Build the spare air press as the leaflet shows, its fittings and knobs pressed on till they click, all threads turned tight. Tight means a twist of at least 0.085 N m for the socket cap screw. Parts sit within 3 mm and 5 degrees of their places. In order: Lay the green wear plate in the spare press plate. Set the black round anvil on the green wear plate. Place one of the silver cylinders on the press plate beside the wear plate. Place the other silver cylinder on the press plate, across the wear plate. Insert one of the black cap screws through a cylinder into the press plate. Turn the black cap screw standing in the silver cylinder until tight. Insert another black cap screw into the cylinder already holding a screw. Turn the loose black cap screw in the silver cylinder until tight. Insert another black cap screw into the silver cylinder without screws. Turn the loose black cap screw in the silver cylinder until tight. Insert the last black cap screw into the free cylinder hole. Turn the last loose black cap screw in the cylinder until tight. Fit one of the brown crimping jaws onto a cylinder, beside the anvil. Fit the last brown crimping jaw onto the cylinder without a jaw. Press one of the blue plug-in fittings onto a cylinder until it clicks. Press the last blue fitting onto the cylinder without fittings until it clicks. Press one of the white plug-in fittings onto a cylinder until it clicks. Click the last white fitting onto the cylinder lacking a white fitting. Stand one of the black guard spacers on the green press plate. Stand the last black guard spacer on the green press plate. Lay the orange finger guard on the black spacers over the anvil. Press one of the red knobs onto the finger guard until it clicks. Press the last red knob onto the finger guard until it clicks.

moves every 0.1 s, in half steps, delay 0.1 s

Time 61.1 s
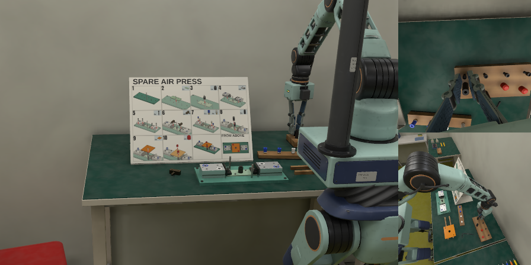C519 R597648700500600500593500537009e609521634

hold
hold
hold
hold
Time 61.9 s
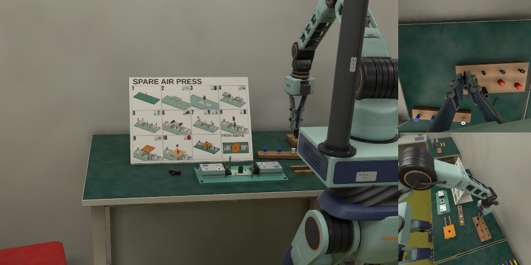C519 R596641700500600500593500538009e609518632

R486436461501452498500
R480474446499430497500
R476496440498422499500
R477500438498418499500
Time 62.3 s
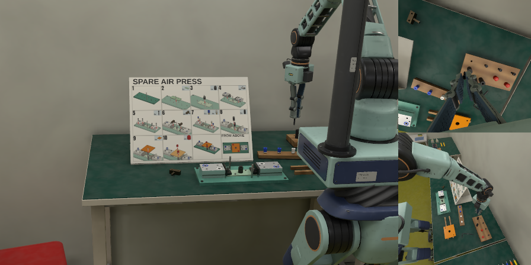C519 R593630691500600501570499572009e611506623

R477502438498420499500
R476502440498420499500
R476502440498420499500
R475500437498418499500
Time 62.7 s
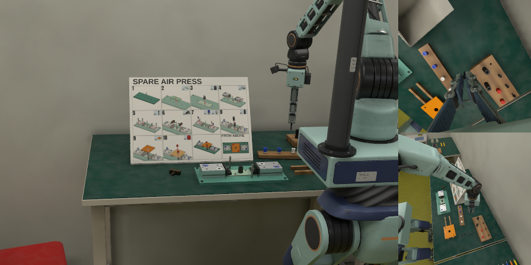C519 R588630677500600501515499599009e614500618

R477500438498418499500
R476500440498420499500
R477500438498420499500
R477500438498420499500e515488485
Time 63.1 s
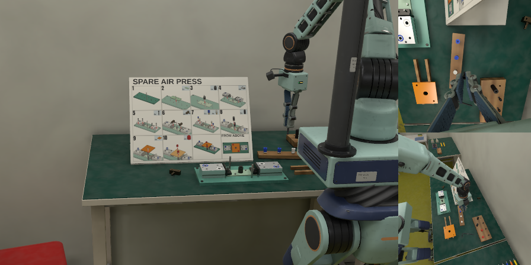C519 R582630661501600500447500585009e617495612

R476502440498420499500e516490487
R476502440498420499500
R477500438498420499500
R477500438498420499500
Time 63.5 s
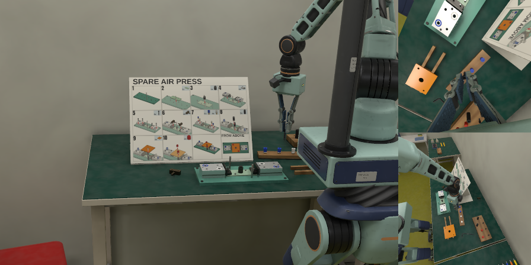C519 R577630649501600500411501546009e618493610

R474500439498418499500
R474502439498418499500
R477502438498420499500
R477500438498420499500
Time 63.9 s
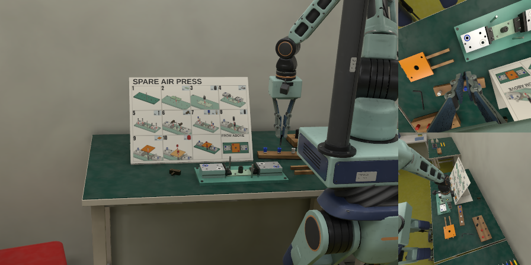C519 R572630635501600501401501484009e619492607

R477500442498424499500
R479506447498432499500
R487520464498454499500
R493530482497476501500
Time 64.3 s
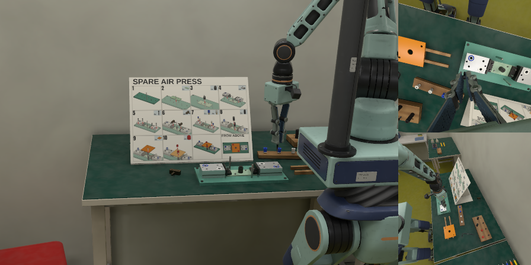C519 R567631623501600501424502436009e618491607

R496524494
R498508499500498500500
hold
R502498501
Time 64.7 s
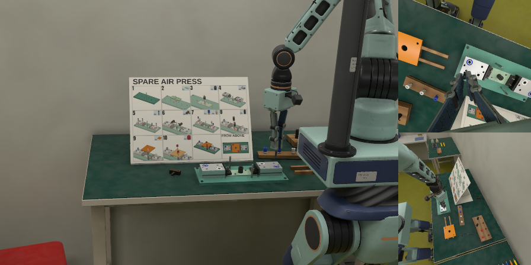C519 R566635622501600500429501430009e617494610

hold
R496502498
R492504499
R492506499502500501500
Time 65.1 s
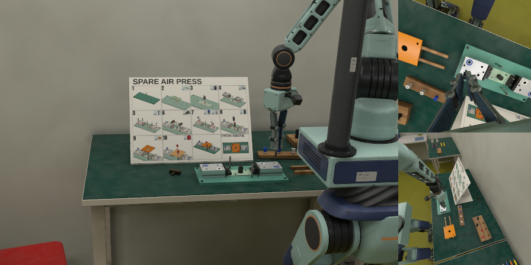C519 R566635621501600500428501430009e616494610

R496510498
R500510500
R499510502
R500510500
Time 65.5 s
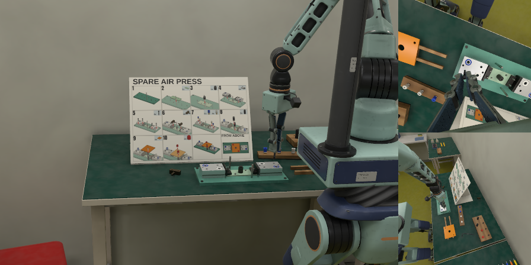C519 R565637621501600501429501430009e614495612

R500512500
R500512500
R500510500
R500510500
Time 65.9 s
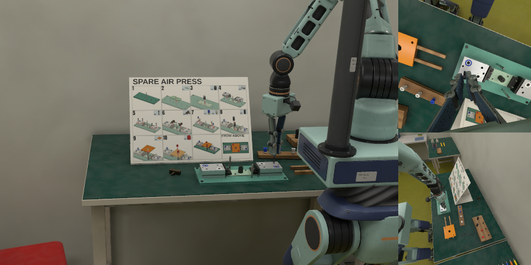C519 R565639621501600501428501430009e613496613

R500510500
R500510500
R500510500
R500510500
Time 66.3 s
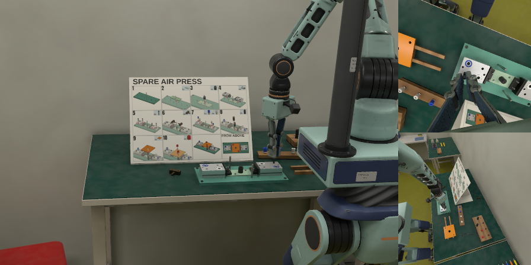C519 R565642621501600501428501430009e611497615

R500510500
R500510500
R500510500
R500510500
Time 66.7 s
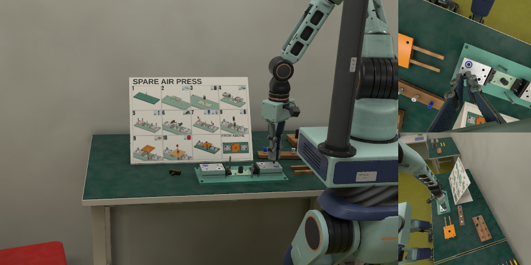C519 R565644621501600501428501430009e610498616

R500510500
R500510500
R500510500
R500510500
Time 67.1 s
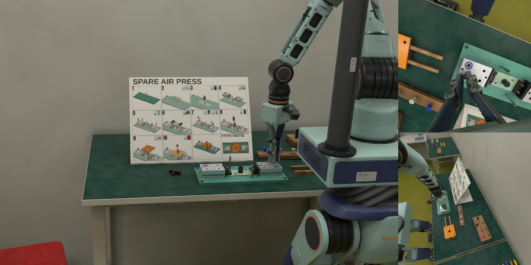C519 R565646621501600501428501430009e609500617

R500500500
hold
hold
hold
hold
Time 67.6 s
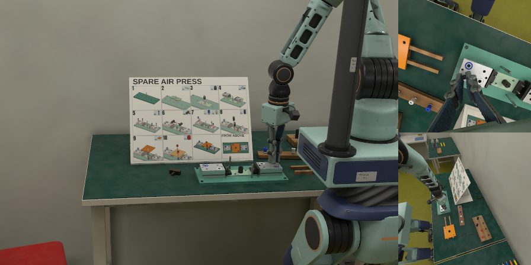C519 R565646621501600501428501430009e609500618

hold
R500502500501550503500
R500502500501598503500
R500502500500614500500
R500502500500616500500
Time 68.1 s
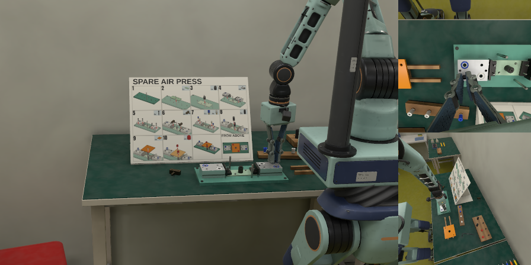C519 R565647621500600501405501470009e606498615

R500502500501616503500
R500502500501618503500
R498502499501616503500
R498502499502616501500
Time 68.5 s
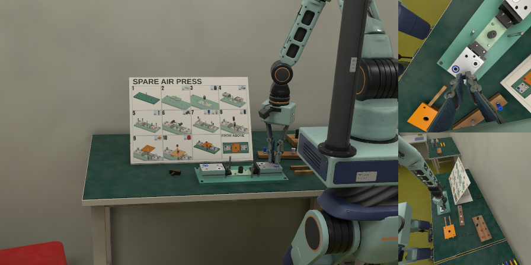C519 R566647621500600500416500555009e598495611

R498502499502614501500
R498502499501616503500
R498502499501616503500
R498502499501614503500
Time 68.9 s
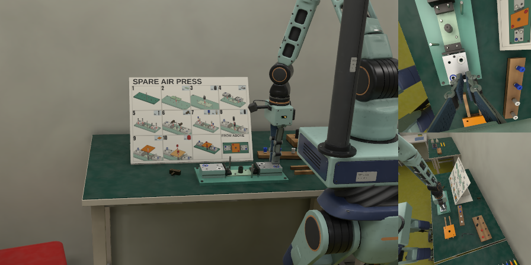C519 R566647621501600501488499599009e591494605

R496502498501616503500
R496502498501614503500
R496502498499614502500
R496502498499616502500
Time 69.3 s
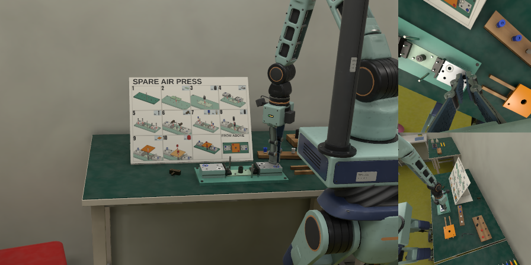C519 R566647621501600501569499573009e585493601

R496502498501616503500
R496502498501614503500
R494502498501616503500
R494502498499616502500
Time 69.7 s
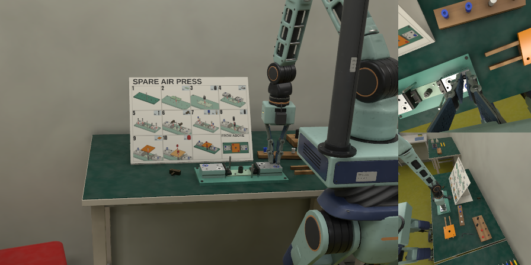C519 R566647621501600501600499493009e580493597

R495502496499616502500
R495502496501616503500
R495502496501614503500
R495502496499614502500
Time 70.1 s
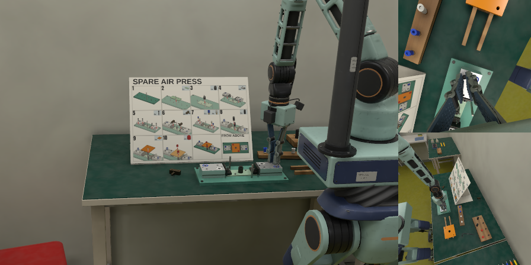C519 R566647622501600501549501413009e572494592

R495502496499616502500
R493502495499616502500
R493502495498614504500
R493502495499612502500
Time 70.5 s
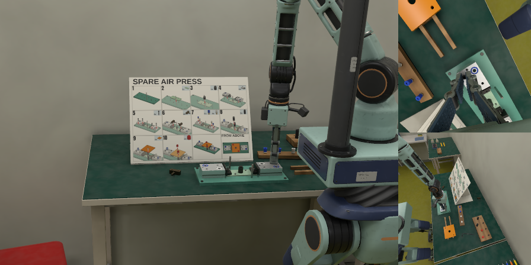C519 R566647622501600501474501403009e567495588

R493502495499614502500
R493502495499606502500
R492502494499568502500
R492502494499524502500
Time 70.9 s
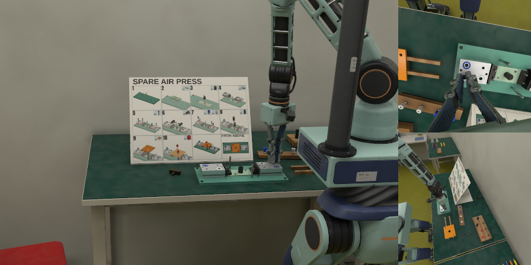C519 R566647622501600501413502451009e560498583

hold
hold
R500500500500500500500
hold
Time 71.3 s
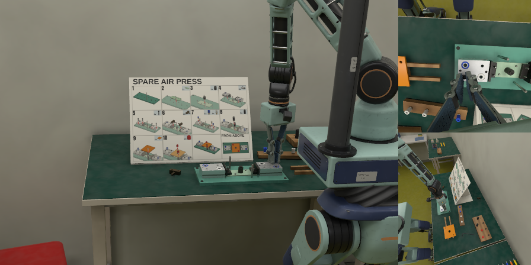C519 R566647622502600502410502456009e559498582

hold
hold
R498500499500498500510
R498500499500498500508
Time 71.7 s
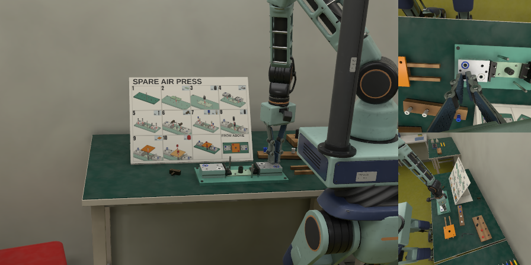C519 R566647622502600501410502456010e559498582

hold
hold
R500500500499482502500
R495498496497436501500
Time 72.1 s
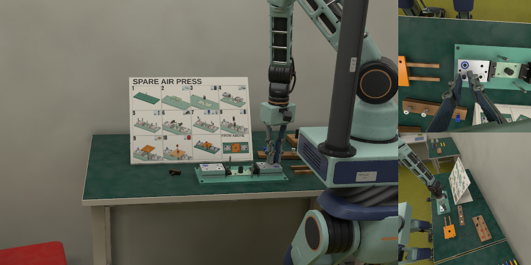C519 R566647622501600501411502454017e559498582

R496498494497398501500
R497498497499386502500
R497498497499386502500
R499500497500386500500
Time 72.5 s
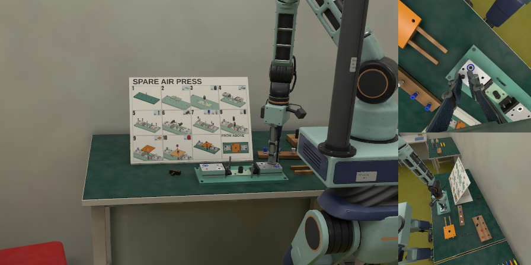C519 R565646621500600500466500406017e566495586

R498500499500384500500
R500500500500384500500
R502500501500384500500
R502500501500386500500
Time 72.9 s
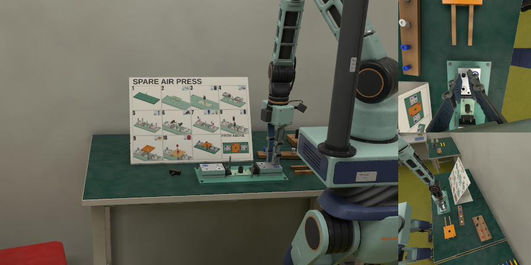C519 R565646621500600500551500414017e572494591

R499500502500386500500
R500500500500384500500
R502500501500386500500
R502500501500388500500
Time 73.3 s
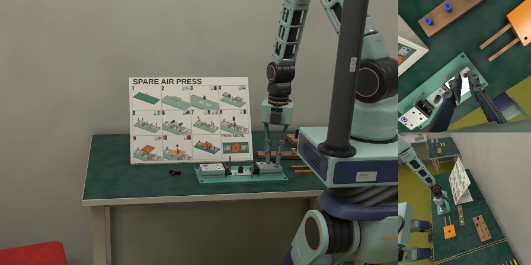C519 R565646621500600500599500486017e578493596

R500500500500386500500
R500500500500386500500
R499500502500386500500
R499500502500384500500
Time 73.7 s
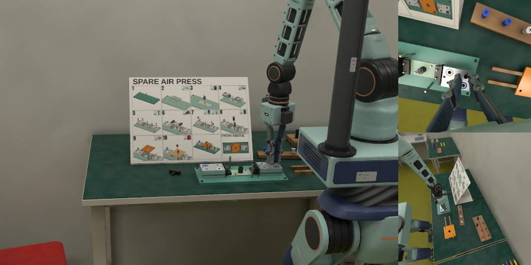C519 R565646621500600500574500567017e583493600

R502500501500388500500
R503500499500388500500
R502500501500386500500
R500500500500386500500
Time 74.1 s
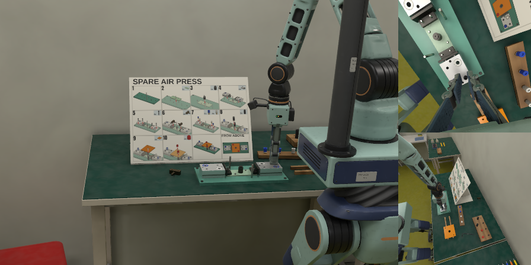C519 R565646621500600500496500600017e589493604

R500500500500386500500
R502500501500386500500
R502502501500384500500
R500502500500384500500
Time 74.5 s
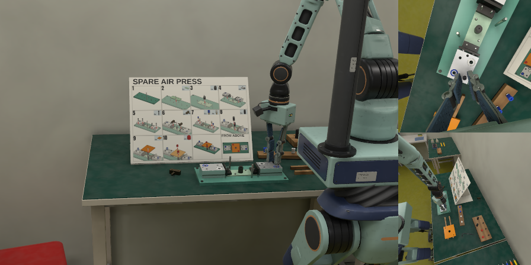C519 R565646621500600499420500560017e596495609

R500500500500388500500
R502500501500386500500
R502500501500384500500
R500502500500386500500
